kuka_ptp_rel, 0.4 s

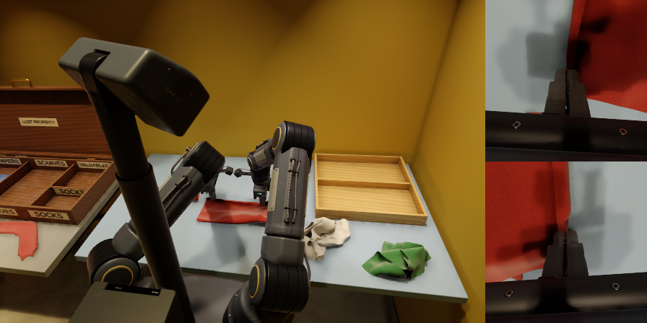R joints -12 52 0 84 -31 44 -56, 566 -102 809, 14 0 -99, 99 -1 14, 2. L joints -46 75 -66 81 -127 -54 68, 578 104 809, 14 0 -99, -99 1 -14, 1. Torso joints 465. Base. Camera -358 -233 1634, 81 17 -56, 16 -98 -7

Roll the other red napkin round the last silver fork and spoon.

R: PTP_REL {A1 0.27, A2 0.86, A3 -0.01, A4 -0.81, A5 -0.04, A6 -0.15, A7 -0.21}
R: GRIP(0.0)
L: PTP_REL {A1 1.22, A2 1.00, A3 0.26, A4 -2.00, A5 0.13, A6 -0.28, A7 0.53}
L: GRIP(0.0)
